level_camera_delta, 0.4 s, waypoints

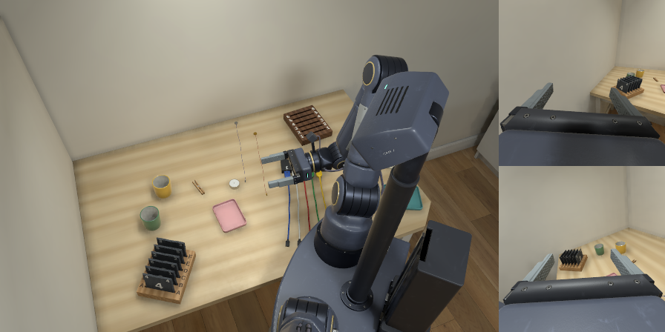R 43 1042 855, -98 11 -19, -16 22 96, 110. L -150 1041 165, -81 7 59, 59 16 79, 110. Base. Camera 1320, -1 76 64, 100 1 0

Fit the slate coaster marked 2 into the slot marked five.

R399517439516459475500 L500500500 B500500500
